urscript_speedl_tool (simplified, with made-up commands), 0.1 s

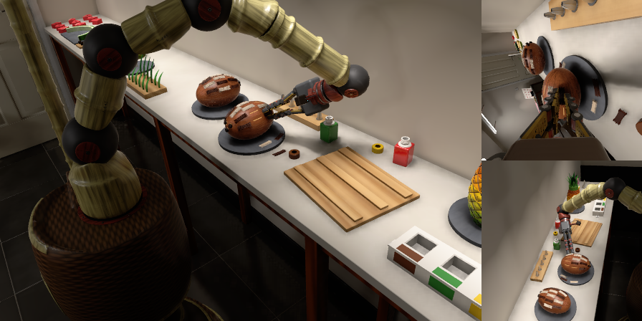R 37 561 1089, -73 48 48, 29 86 -43, 11. Base. Camera 1510, -6 55 83, 99 11 0

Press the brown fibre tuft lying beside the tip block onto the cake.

speedl(in_tool([-0.003, -0.005, -0.015, 0.00, 0.00, 0.00]), a=5)
rq_move(238)
set_base([0.000, 0.000, 0.00])
